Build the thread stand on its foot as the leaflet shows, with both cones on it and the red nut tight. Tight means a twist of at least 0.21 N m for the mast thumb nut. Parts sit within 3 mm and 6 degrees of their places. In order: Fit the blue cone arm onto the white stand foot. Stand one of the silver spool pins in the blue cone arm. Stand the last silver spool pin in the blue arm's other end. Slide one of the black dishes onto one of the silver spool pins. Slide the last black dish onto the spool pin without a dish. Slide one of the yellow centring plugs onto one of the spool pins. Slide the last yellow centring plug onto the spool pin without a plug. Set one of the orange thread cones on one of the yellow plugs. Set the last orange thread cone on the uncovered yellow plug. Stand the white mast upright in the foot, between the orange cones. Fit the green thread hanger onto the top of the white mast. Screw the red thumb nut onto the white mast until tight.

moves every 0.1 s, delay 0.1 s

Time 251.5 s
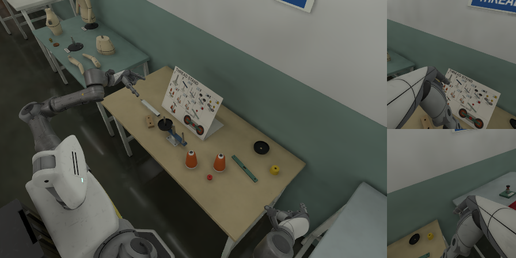C550 R579698332499564577600500501073t509490633i516610635m507547580r489543571e511646218 L432698490576565493491500400074t509510633i516388634m507453580r489457571e314704444

L500500500 B524515499
B536522499
B545527499
B550530500
B550531499
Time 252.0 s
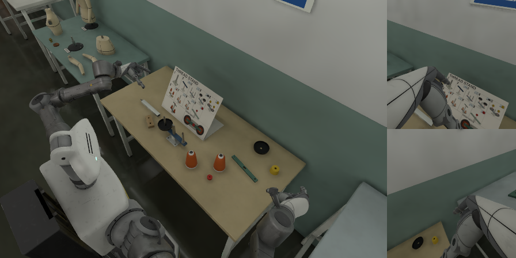C550 R584698351499564577600500501073t509490633i516610635m507547580r489543571e516646234 L438698509576565493491500400074t509510633i516388634m507453580r489457571e319704460

B547529499
B540524499
B531518500
B519512500
hold
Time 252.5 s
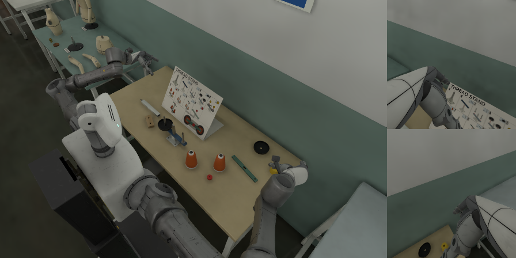C550 R591698376499564577600500501073t509490633i516610635m507547580r489543571e523645260 L446699534576564492490499400074t509510633i516388634m507453580r489457571e326705486

hold
hold
hold
hold
hold
